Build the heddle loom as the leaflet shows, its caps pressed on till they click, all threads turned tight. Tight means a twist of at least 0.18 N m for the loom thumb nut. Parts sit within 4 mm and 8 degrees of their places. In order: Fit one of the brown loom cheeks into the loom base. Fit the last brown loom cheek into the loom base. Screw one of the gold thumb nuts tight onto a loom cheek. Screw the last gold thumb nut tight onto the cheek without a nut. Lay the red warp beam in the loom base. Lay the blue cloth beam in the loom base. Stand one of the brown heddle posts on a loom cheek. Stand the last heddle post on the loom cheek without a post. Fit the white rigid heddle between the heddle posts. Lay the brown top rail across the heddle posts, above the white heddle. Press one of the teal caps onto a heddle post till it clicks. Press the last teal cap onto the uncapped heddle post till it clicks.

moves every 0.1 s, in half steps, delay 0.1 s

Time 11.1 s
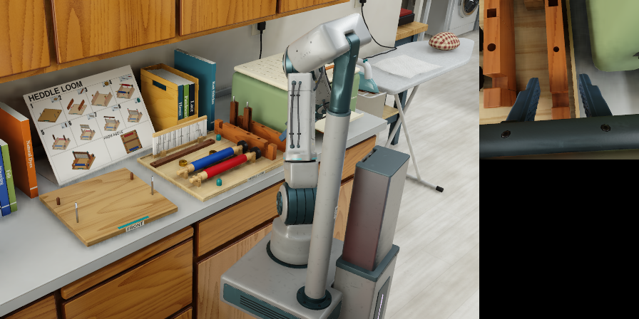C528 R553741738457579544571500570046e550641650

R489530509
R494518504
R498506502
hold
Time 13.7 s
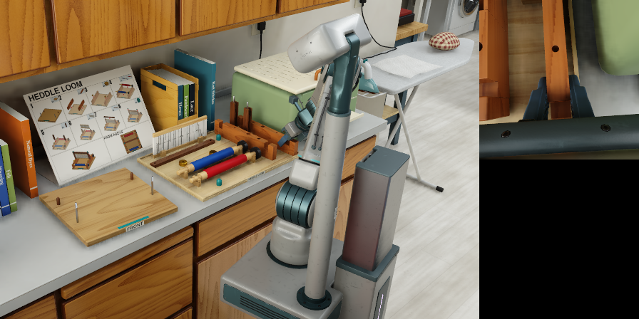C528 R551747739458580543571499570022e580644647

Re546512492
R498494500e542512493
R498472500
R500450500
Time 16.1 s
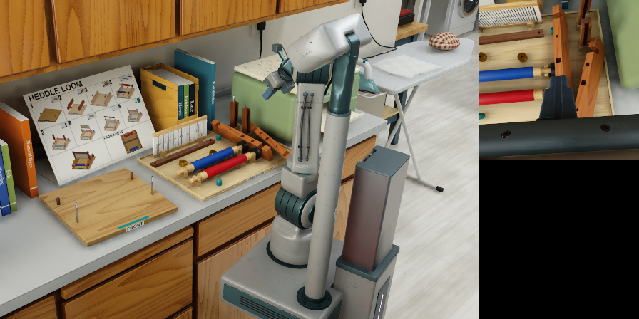C528 R531697721461581544568493573000e553628611

R472538522515432437500
R472540522511426435507
R472542524507422435512
R472540524503420436500e523524584
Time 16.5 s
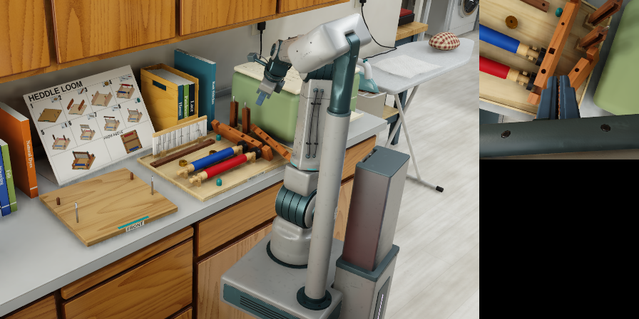C528 R525705725479591536517467593014e558630624

R472540524497418438508e515530589
R474540524491418443500e506534594
R474540522485418445508e494540595
R472538522482416447500e486548597
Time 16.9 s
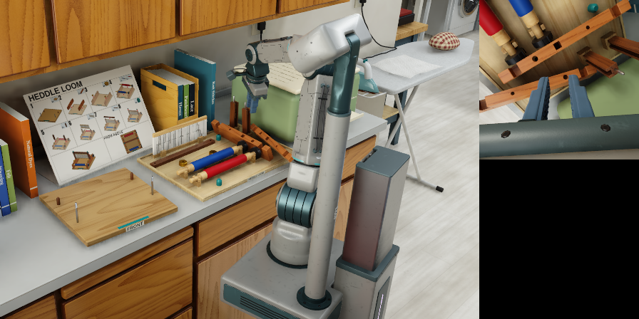C528 R520713730502596526450478583030e560637643

R472538522476416450507e476554596
R472536522470416452500e468560595
R472538522466416455506e457566590
R472538522460418459500e451572584
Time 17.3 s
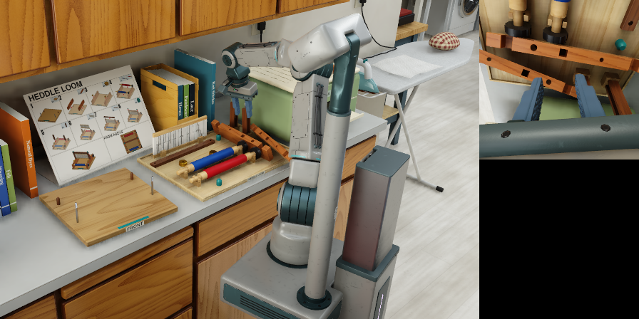C528 R514720735524596515409516539043e554650662

R472536522455418462503e442578579
R472534522451420464500e434584572
R470536523447422466500e425588562
R473530518450432474500e428580550
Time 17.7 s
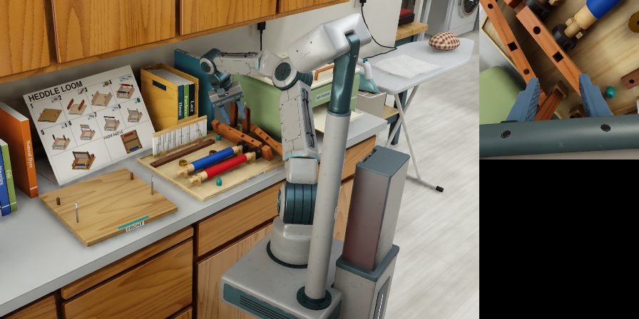C528 R508727740544590503413543475046e541667677

R479524514456446480500e436564531
R491514509473468488500e455538514
R496506502488486495500
R500500500
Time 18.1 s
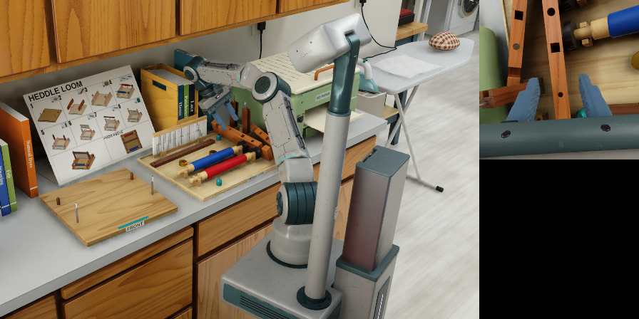C528 R504732743555583495433541438046e531676681

hold
hold
R510514499
R524532500500502498500
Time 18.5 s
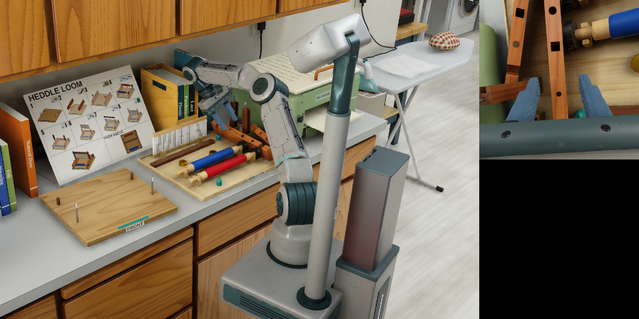C528 R504732743555583495433541438046e532676682

R532544499
R530544499498502500500
R528538498
R524534498
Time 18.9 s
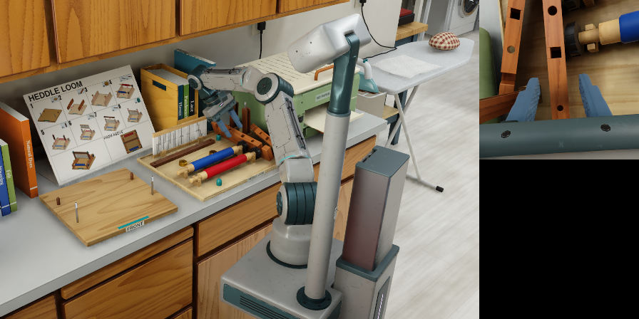C528 R510740743556583494433541438046e536676683

R516524499
hold
hold
hold
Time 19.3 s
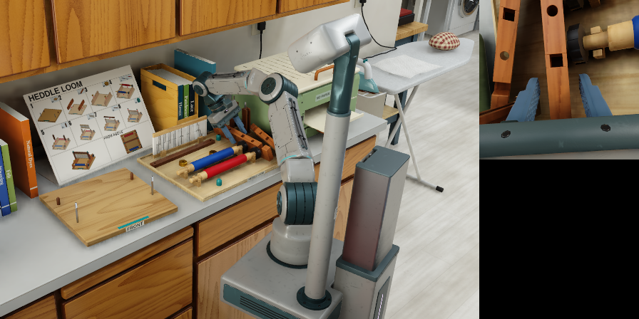C528 R513744742556583494433541438046e538676683

R500500500500500500460
R500500500500500500460
R500500500500500500460
hold
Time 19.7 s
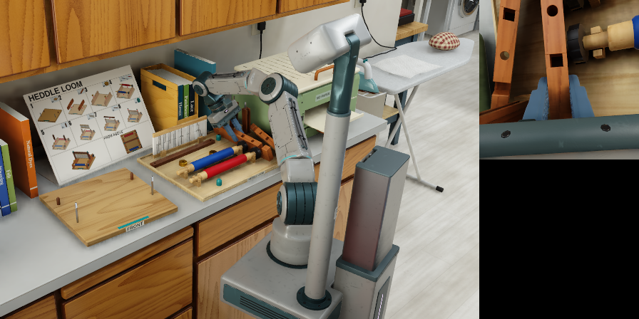C528 R513744742556583494433541438022e538676683

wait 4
R500474500
R500446498e503482492
R505426486500496498500e510466481
R512422471500490498500e520448470
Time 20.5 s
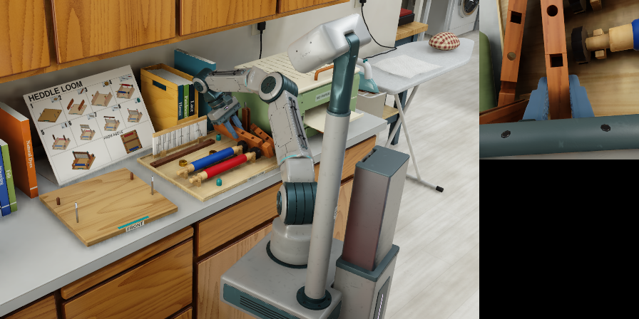C528 R513737742556583494433540438022e539672681

R512424447496476496500e530428451
R508430425494460495500e535416439
R487452413491442491500
R465472415487428489500
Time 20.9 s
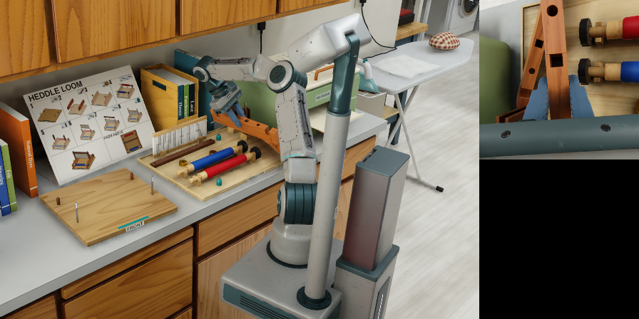C528 R515723730558581504449540424022e545656669

R449486420485420489500
R443492422485420489500e506456449
R442496425487420489500e506464455
R438500427487420489500e504468457
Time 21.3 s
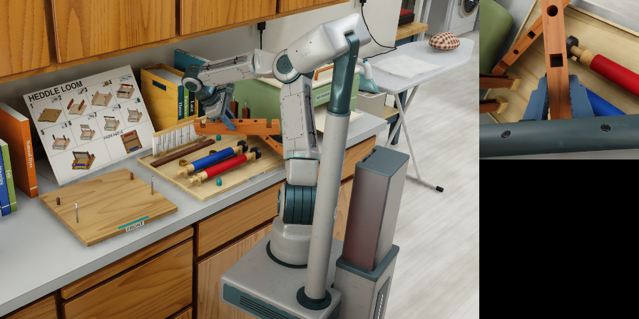C528 R505721713556578529502534406022e546647658

R436500429487420489500e505472459
R434500429487420491500e505476463
R432502433485420491500e507480469
R434502435485420489500e510484477
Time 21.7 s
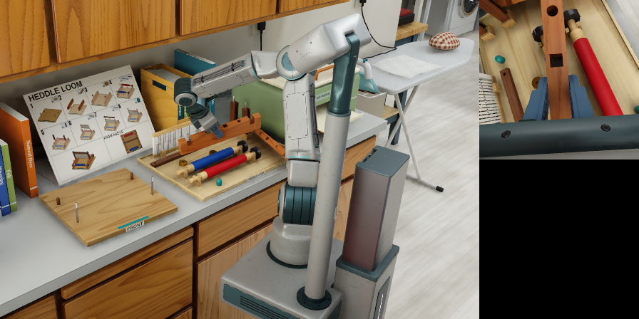C528 R491721699539578550557523421022e547641651

R435502437487420489500e513490485
R433500439487420491500e518496495
R433500443487420491500e519504506
R435498447487420489500e520512520
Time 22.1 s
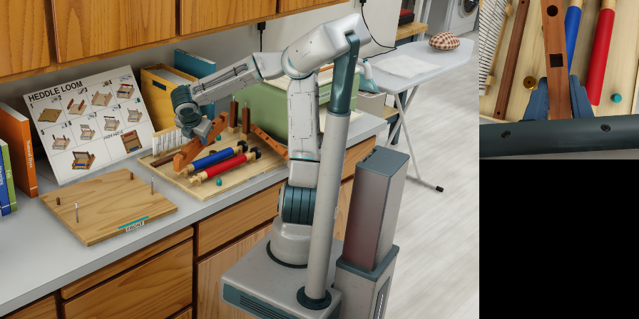C528 R477722686514581557593510463022e550640649

R436498449487420489500e519522535
R436498451487418489500
R436498455487418491500
R440496459487422491500
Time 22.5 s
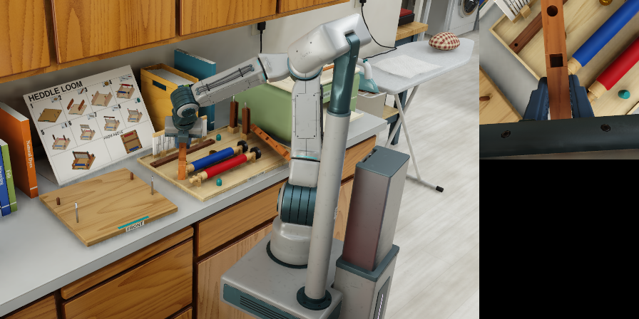C528 R464723676489587549598500520022e554646658

R447494466487430491500
R458494473489442493500e494546553
R475496486496466496500
hold
